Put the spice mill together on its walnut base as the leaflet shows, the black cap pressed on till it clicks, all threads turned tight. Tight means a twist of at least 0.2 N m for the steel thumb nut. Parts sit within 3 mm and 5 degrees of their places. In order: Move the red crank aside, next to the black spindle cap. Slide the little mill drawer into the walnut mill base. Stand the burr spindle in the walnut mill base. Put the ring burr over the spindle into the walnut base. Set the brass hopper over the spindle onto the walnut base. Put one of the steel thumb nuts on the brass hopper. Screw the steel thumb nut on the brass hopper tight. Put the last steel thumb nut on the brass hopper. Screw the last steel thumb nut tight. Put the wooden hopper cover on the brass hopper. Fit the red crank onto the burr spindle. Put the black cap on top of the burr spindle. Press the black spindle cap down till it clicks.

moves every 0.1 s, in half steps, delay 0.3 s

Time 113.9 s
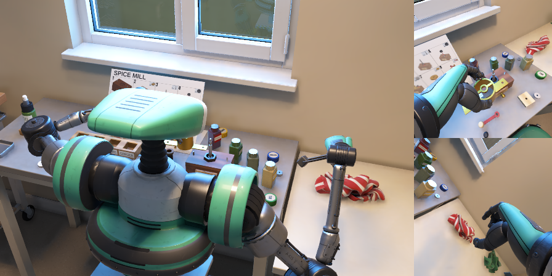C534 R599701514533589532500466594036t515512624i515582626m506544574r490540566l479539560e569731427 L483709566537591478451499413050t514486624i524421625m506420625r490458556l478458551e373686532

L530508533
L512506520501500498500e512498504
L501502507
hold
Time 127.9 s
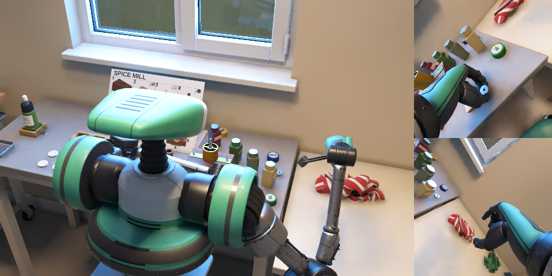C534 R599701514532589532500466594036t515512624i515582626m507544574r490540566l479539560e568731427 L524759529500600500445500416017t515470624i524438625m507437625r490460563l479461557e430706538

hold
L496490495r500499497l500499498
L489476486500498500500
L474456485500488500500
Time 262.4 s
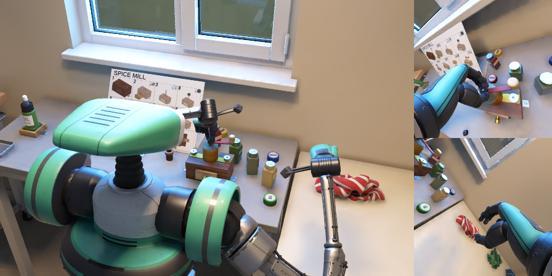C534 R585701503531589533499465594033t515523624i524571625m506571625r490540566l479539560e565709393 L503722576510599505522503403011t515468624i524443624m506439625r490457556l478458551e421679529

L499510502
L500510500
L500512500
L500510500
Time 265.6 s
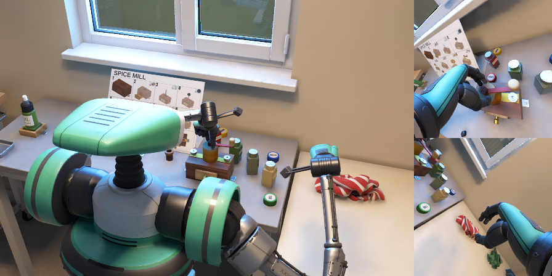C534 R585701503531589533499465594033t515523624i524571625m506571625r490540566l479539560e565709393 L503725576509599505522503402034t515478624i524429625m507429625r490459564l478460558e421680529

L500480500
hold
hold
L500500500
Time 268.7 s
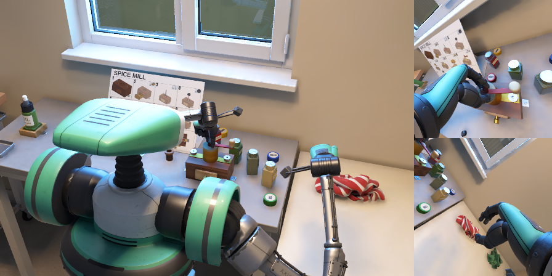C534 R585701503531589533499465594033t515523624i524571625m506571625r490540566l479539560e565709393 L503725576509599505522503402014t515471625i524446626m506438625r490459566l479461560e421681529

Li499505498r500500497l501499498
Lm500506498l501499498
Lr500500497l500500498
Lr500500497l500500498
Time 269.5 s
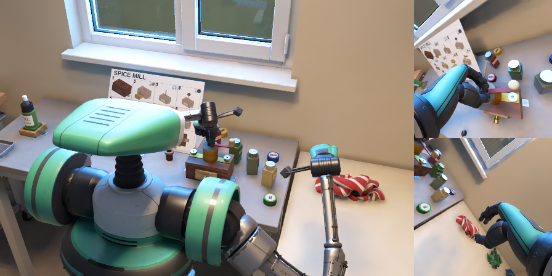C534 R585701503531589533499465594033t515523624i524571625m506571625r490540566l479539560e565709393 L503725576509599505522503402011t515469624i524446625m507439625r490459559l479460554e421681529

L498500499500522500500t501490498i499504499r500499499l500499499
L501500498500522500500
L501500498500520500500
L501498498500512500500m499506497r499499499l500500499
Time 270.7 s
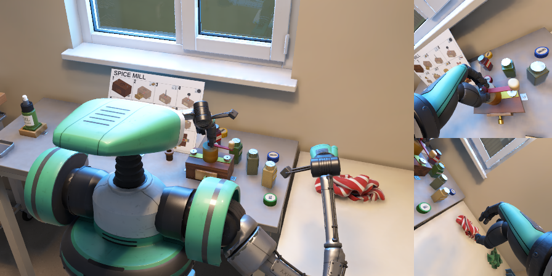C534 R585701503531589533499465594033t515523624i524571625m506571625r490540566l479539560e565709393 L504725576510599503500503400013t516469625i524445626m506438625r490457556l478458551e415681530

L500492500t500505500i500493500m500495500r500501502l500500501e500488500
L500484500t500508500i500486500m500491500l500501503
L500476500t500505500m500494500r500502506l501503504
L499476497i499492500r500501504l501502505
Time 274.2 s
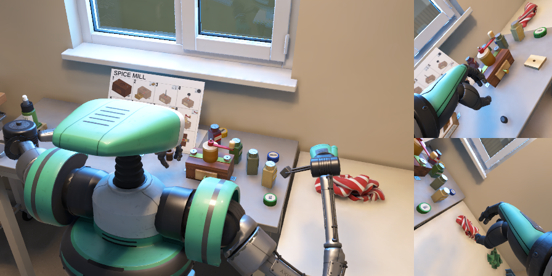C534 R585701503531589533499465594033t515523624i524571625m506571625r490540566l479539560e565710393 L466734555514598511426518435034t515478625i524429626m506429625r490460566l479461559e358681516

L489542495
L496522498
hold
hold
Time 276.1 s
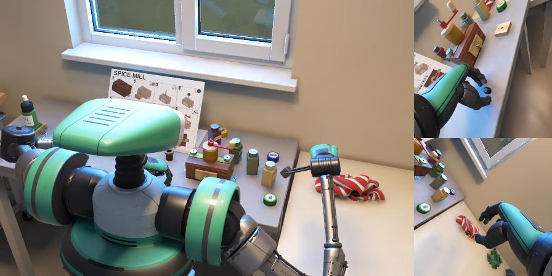C534 R585701503531589533499465594033t515523624i524571625m506571625r490540566l479539560e565709393 L455758551500600500411500455034t515478625i524429626m506429625r490460566l479461559e357684515

L500506500
L500506500
L500508500
L500500500
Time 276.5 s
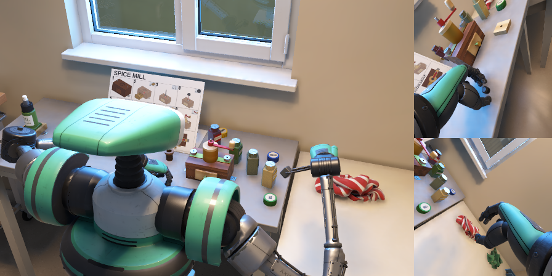C534 R585701503531589533499465594033t515523624i524571625m506571625r490540566l479539560e565709393 L455760552500600500411500455034t515478625i524429626m506429625r490460566l479461559e358685515

hold
Lt500499500i500501500
hold
hold
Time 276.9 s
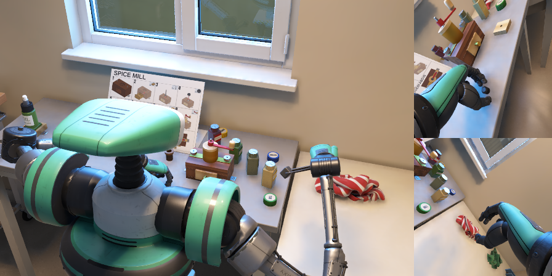C534 R585701503532589533499465594033t515523624i524571625m506571625r490540566l479539560e565709393 L456760552500600501411500455034t515478625i523429626m506429625r490460566l479461559e358685516

hold
L499500497t500496500i500503500m501503500
L497498496t500494500i500505500m501505500
L497498496t500494500i500505500m500505500
Lt500494500i500505500m500505500
Lt500495500i500505500m500505500
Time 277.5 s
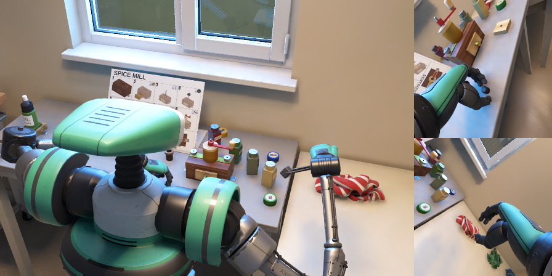C534 R585701503531589533499465594033t515523624i524571625m506571625r490540566l479539560e565709393 L455760551500600501411500455032t515477625i523430626m506430625r490460566l479461559e358685515

Lt500495500i500506500m500505500
Lt500495500i500506500m500505500
Li500506500m500506500
Lt500497499i500502499m500501499
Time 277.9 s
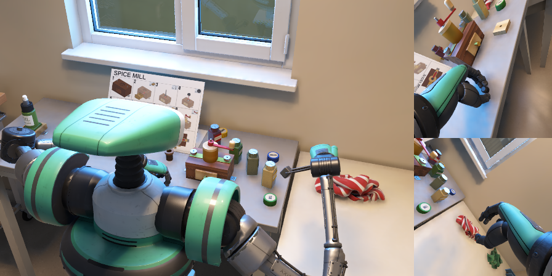C534 R585701503531589533499465594033t515523624i524571625m506571625r490540566l479539560e565709393 L455760551500600501411500455018t515470625i524437626m506436625r490460566l479461559e357685515

Lt501492497i499503498m500502498r500500499l500500499
Lt501487496i499504498m499504498r500500497l500500497
Lt501486496i499505498m499505498
Lt501488496i499506498r500500497
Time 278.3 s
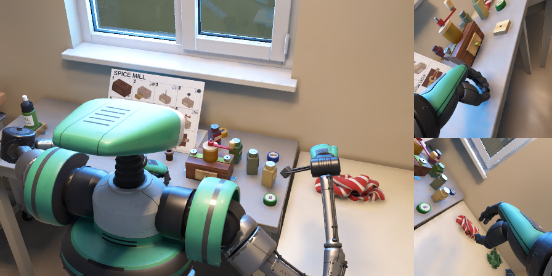C534 R585701503531589533499465594033t515523624i524571625m506571625r490540566l479539560e565709393 L455760551500600501411500455013t515469625i524441626m507440626r490460566l479461559e357685515

Lm500506497r500500497l501499498
Ll501499498
L502486501r500500497l501499498
L504462502r500499497l500500498
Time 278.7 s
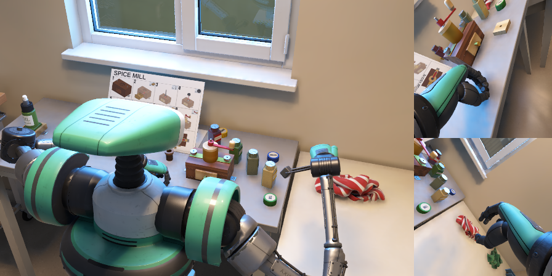C534 R585701503531589533499465594033t515523624i524571625m506571625r490540566l479539560e565709393 L455760551500600500411500455010t515466624i524441625m506439626r490460563l479461557e357685515

L516434508
L534412517499500502500r500499498l500500498
L554402526
L569404536e558466541
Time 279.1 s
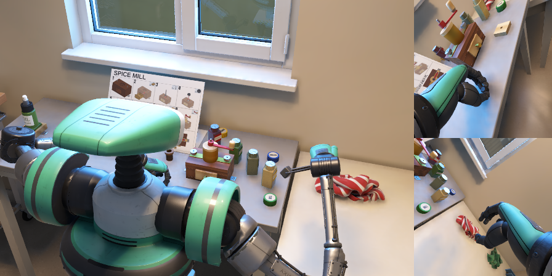C534 R585701503531589533499465594033t515523624i524571625m506571625r490540566l479539560e565709393 L455757551500600500411500455010t515466624i524441625m506439625r490460559l479460554e357684515

L580412541r500499499l500499499
L587416545
L593424546500498500500
L596428549r499499499l500499499
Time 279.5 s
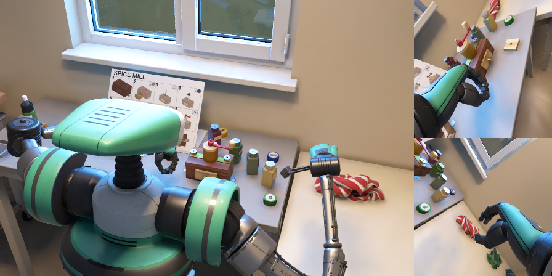C534 R585701503532589533499465594033t515523624i524571625m506571625r490540566l479539560e565709393 L465739556500600500411500455010t515466624i524441625m506439625r490459558l479460552e364679520

L596438549
L592448548503500499500e603474519
L581464539
L564480533503498499500
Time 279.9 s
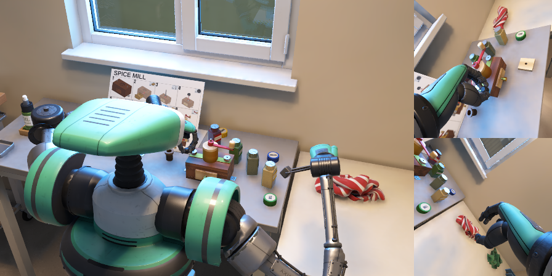C534 R585701503532589533499465594033t515523624i524571625m506571625r490540566l479539560e565709393 L481725564499600499411499454010t515466624i524441625m506439625r490458557l478459551e382674529

L540496523
L519506512
L504506505
hold
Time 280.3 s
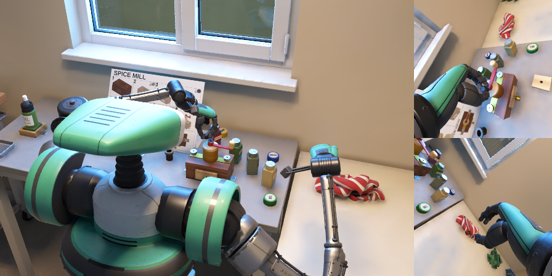C534 R585701503532589533499465594033t515523624i524571625m506571625r490540566l479539560e565709393 L500715574499600499411499454010t515466624i524441625m506439625r489458556l478458551e401670531

hold
hold
hold
hold
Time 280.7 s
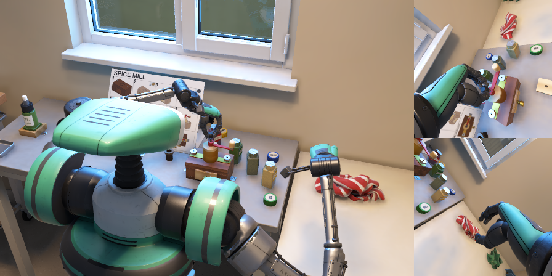C534 R585701503532589533499465594033t515523624i524571625m506571625r490540566l479539560e565709393 L503716575500600500411500454010t515466624i524441625m506439625r489458556l478458551e404671531

hold
L500500500t500487496i498507498m500507497r500499500
L501504498501500498500t501483494i498509497m500509496
L501508498
L501508498
L501506498t501483494
L501506498t500488496i499506498m500507497
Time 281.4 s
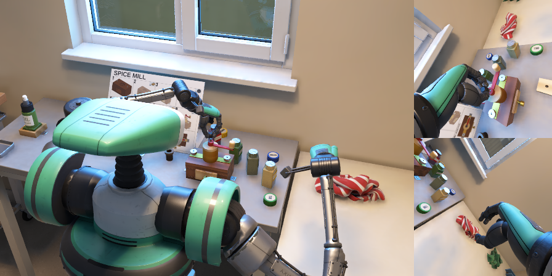C534 R585701503531589533499465594033t515523624i524571625m506571625r490540566l479539560e565709393 L503716575500600500411500453010t515466624i524441625m506439625r490457556l478458551e404671531

L500506500
L500506500
L500506500
L500506500
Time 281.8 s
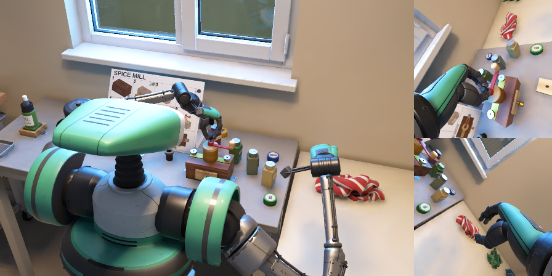C534 R585701503531589533499465594033t515523624i524571625m506571625r490540566l479539560e565709393 L503718575501600500411501453010t515466624i524442625m506439625r490457556l478458551e403672531

L500506500
L500506500
L500506500
L500506500
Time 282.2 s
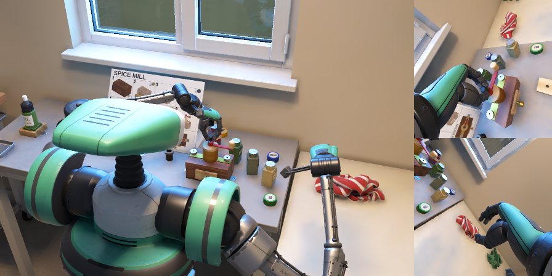C534 R585701503531589533499465594033t515523624i524571625m506571625r490540566l479539560e565709393 L503719575501600500411501453010t515466624i524442625m507439625r490457556l478458551e403672531

L500504500
L500504500
L498506499
Lt502488496
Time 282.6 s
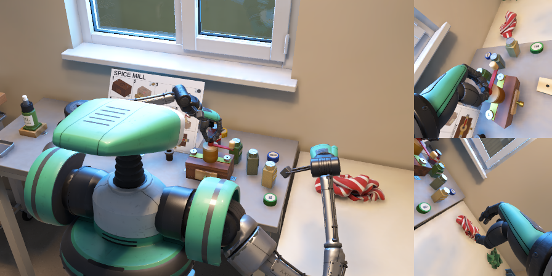C534 R585701503531589533499465594033t515523624i524571625m506571625r490540566l479539560e565709393 L503720575500600500411500453010t515466624i524442625m507439625r490457556l478458551e404673531

L500508500t502486496m499508497
L500500500t502484495i498507498
hold
L500500500m500508497
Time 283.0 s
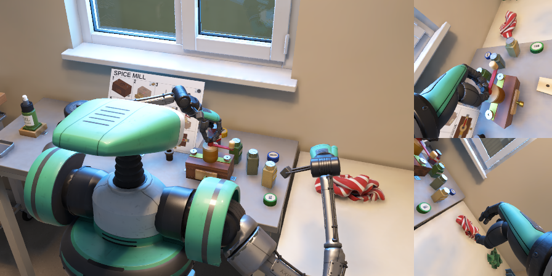C534 R585701503532589533499465594033t515523624i524571625m506571625r490540566l479539560e565709393 L503721575501600500412501453010t515466624i524442625m507440625r490457556l478458551e403673531

Lm500509496
hold
hold
Lt501492498i500504499m500504499
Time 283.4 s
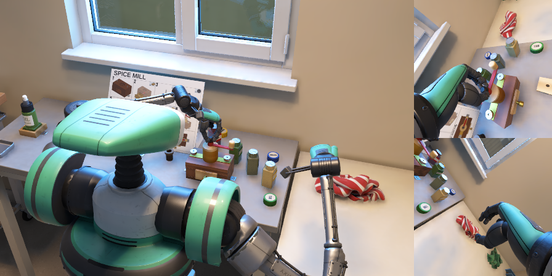C534 R585701503531589533499465594033t515523624i524571625m506571625r490540566l479539560e565709393 L503721575501600500412501453009t515466624i523442625m506440625r490457556l478458551e403673532

Lt499500500i500500501m500500501
Lt500501500i500499500m500499500
L500500500t500501500i499498500m500498500
L500494500t500501499i499498499m500498499
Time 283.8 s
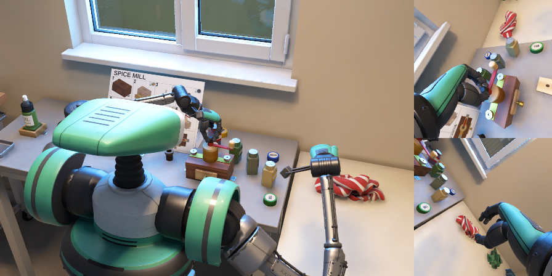C534 R585701503531589533499465594033t515523624i524571625m506571625r490540566l479539560e565709393 L503721575501600500412501453009t515466624i523442625m506440625r490457556l478458551e403673532

L500484500t500502500i500497500m500497500
L499476502t500503500i500496500m500497500
L497476501i500496500r500500501l500500501
L497484501i500497500r500502503l500502504
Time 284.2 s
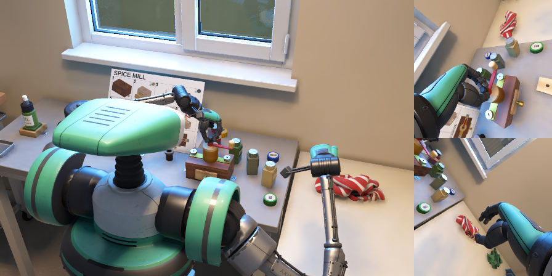C534 R585701503531589533499465594033t515523624i524571625m506571625r490540566l479539560e565709393 L503720575500600500411500453014t515468624i523440626m506437625r490457556l478458551e403673531

Lr500501503l500501503
Li501499500r500502506l501501504
Lr500500504
Lr500500504l501502504
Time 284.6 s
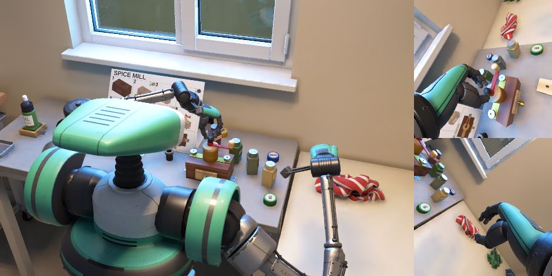C534 R585701503531589533499465594033t515523624i524571625m506571625r490540566l479539560e565709393 L503717575501600500412501453020t514471624i523436625m506434625r490457557l478458551e403672531

L500500500501500503500t501495500i500505500m500505500r500501504l501501504
L502498501
L502500501i500506500m500505500
L500504500t500496500i500506500m500505500
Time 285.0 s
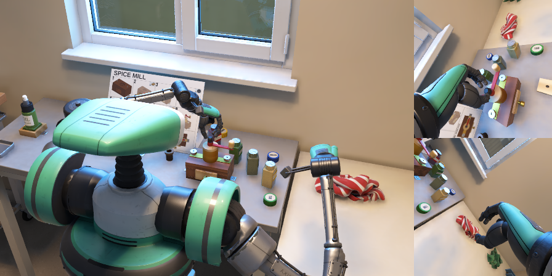C534 R585701503531589533499465594033t515523624i524571625m506571625r490540566l479539560e565709393 L503716576501600500412501453021t514471624i524435625m506434625r490459562l478460556e403672531

L500510500t500496500i500506500m500505500
L500510500i500506500m500505500
L500510500t500496500i500506500m500501500
L498512499t500493498i499504499m500504498
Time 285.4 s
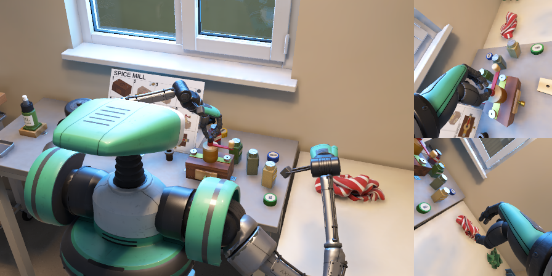C534 R585701503531589533499465594033t515523624i524571625m506571625r490540566l479539560e565709393 L503717576499600500411500453010t515466624i524442626m506440625r490460566l479461559e404671531

L498514499i499502498r500500498l500500499
L498518499m500505497l500500498
L499522502t501495498m500506497r500499498
L499524502
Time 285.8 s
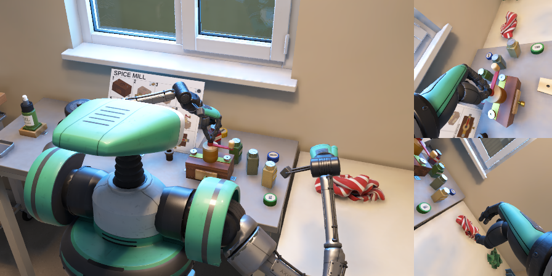C534 R585701503532589533499465594033t515523624i524571625m506571625r490540566l479539560e565709393 L503718576500600501412500453003t515463625i524448626m506442626r490460566l479461559e404672531

L499528502
L499530502
L499534502m500505499r500500499
L497536501
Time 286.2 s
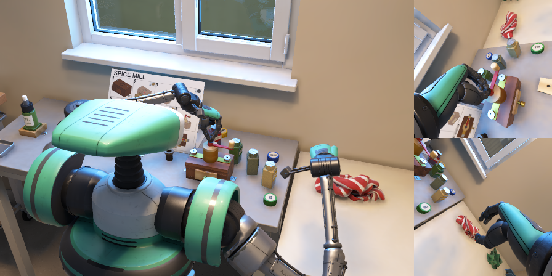C534 R585701503532589533499465594033t515523624i524571625m506571625r490540566l479539560e565709393 L503718575500600501412501453003t515463624i523448624m506442625r490459564l479461558e404672531

L497540501
L497544501
L497548501
L502504505500500500500
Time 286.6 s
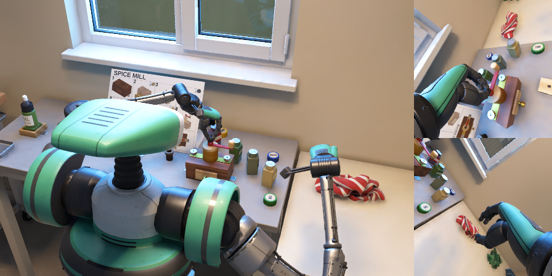C534 R584701503532589533499465594033t515523624i524571625m506571625r490540566l479539560e565709393 L503718576501600502412501453003t515463623i523448624m506442625r490459563l479461558e404673531

hold
hold
hold
hold
